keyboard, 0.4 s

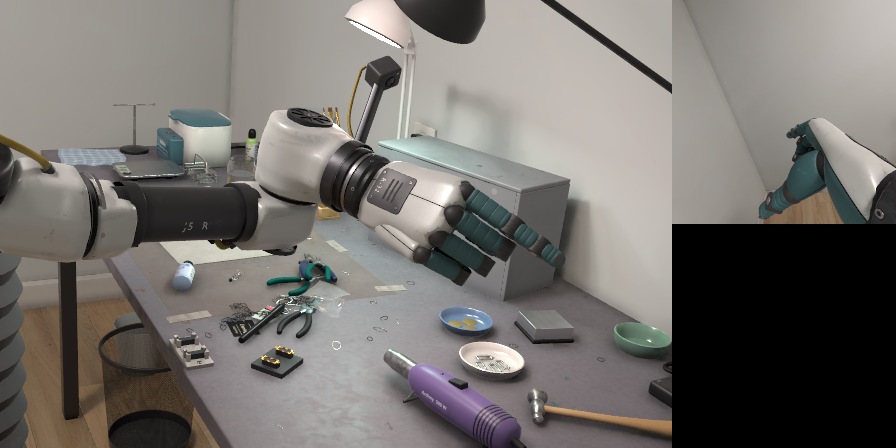R 177 240 662, 88 47 -1, 15 -31 -94, 72, tips 15 -12 123, 15 105 124, 6 44 75, -10 40 66, -21 39 60. Base. Camera 1313, 3 33 95, 100 -8 0

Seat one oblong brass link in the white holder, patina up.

> a29 f42 s5 i6 e12 l3 x1
